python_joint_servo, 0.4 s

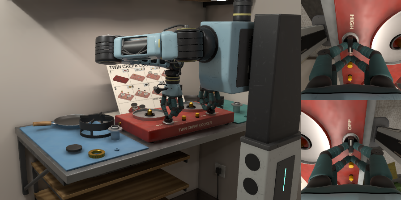R joints 56 50 -77 137 -115 96 85, 300 -130 97, 0 0 -100, -100 3 0, 6, tips 19 -11 130, 19 11 130, -19 5 128, -19 -6 128. L joints 85 38 -103 130 -103 80 93, 309 83 97, -1 0 -100, 100 -2 -1, 6, tips 18 9 130, 19 -13 130, -19 -5 128, -19 5 128. Torso joints 713. Base. Camera -664 938 464, 77 -59 -23, -60 -80 1
right.servo_j([0.981, 0.872, -1.346, 2.396, -2.000, 1.677, 1.492])
right.gripper.move(0.006)
right.move_thumb(0.019, -0.011, 0.130)
right.move_index(0.019, 0.011, 0.130)
right.move_middle(-0.019, 0.005, 0.128)
right.move_ring(-0.019, -0.006, 0.128)
left.servo_j([1.486, 0.664, -1.801, 2.278, -1.804, 1.405, 1.617])
left.gripper.move(0.006)
left.move_thumb(0.018, 0.009, 0.130)
left.move_index(0.019, -0.013, 0.130)
left.move_middle(-0.019, -0.005, 0.128)
left.move_ring(-0.019, 0.005, 0.128)
torso.move(0.713)
base.move(0.000, 0.000, 0.000)

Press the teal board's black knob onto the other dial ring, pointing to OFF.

right.servo_j([0.976, 0.870, -1.351, 2.386, -2.008, 1.668, 1.484])
right.gripper.move(0.000)
right.move_thumb(0.019, 0.009, 0.120)
right.move_index(0.019, -0.018, 0.112)
right.move_middle(-0.019, -0.019, 0.113)
right.move_ring(-0.019, 0.018, 0.113)
left.servo_j([1.467, 0.662, -1.822, 2.264, -1.838, 1.382, 1.606])
left.gripper.move(0.000)
left.move_thumb(0.019, -0.006, 0.123)
left.move_index(0.019, 0.012, 0.117)
left.move_middle(-0.019, 0.013, 0.117)
left.move_ring(-0.019, -0.013, 0.117)
base.move(0.000, 0.000, -0.001)
